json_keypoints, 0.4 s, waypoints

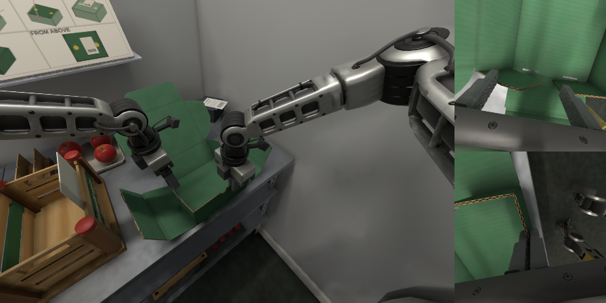R 403 -92 70, 0 0 -100, -89 -46 0, 3. L 460 93 105, 8 -13 -99, -89 -46 -1, 91. Base. Head -11 45. Camera 119 -17 502, 70 -14 -70, -20 -98 0
{"right": {"points": [403.1, -92.2, 190.1, 413.2, -87.2, 70.1, 392.8, -97.8, 70.2]}, "left": {"points": [450.3, 107.8, 223.3, 410.2, 67.4, 104.0, 509.0, 118.0, 105.3]}, "base": [0.0, 0.0, 0.000], "head": [-0.200, 0.779]}

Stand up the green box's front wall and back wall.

{"right": {"points": [404.8, -91.2, 189.3, 413.7, -86.7, 69.3, 395.8, -95.6, 69.3]}, "left": {"points": [418.1, 90.9, 202.9, 374.5, 49.9, 85.3, 472.3, 99.7, 82.9]}}
